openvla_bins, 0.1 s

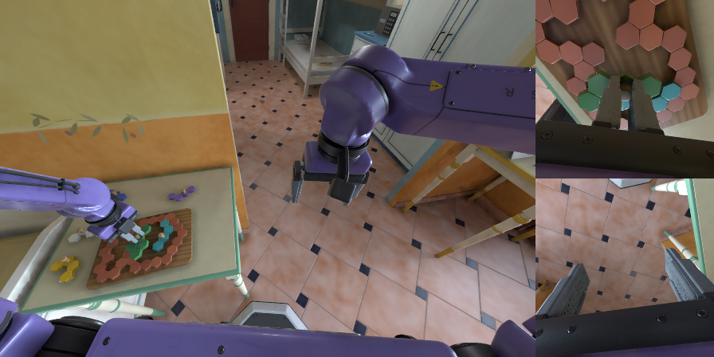R 109 35 370, 0 65 76, -100 -4 4, 94. L -414 178 558, 0 65 76, 37 -71 60, 15. Base. Camera 617, 0 -65 -76

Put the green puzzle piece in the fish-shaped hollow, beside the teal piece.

128 128 128 128 128 128 255 128 131 132 128 128 128 0 128 128 128
